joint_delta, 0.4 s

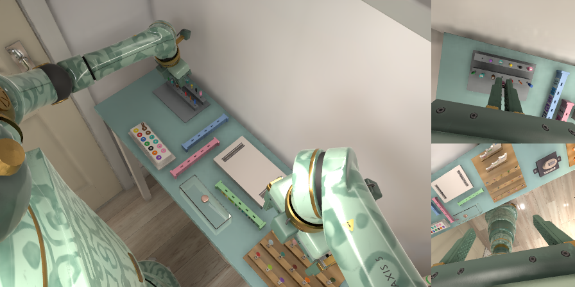R joints 113 31 -103 111 -104 98 -133, 398 -107 368, 0 0 -100, 0 -100 0, 110. L joints 21 43 -10 76 70 -94 39, 466 494 84, 20 5 -98, 24 -97 0, 7. Torso joints 439. Base. Camera 211 -182 932, 25 43 -87, 88 -48 1

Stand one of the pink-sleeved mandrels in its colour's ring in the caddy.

L408528534674543422616497 B500500500
